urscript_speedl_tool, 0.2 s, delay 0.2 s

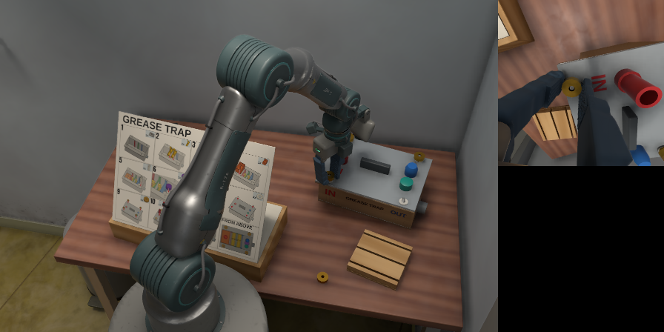R 166 1060 986, 0 100 0, 81 0 59, 27. Base. Camera 1197, -4 72 69, 100 6 0

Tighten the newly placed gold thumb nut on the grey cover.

speedl(in_tool([-0.027, -0.007, 0.000, -0.01, 0.01, 2.04]), a=5)
rq_move(189)
set_base([0.000, 0.000, 0.00])
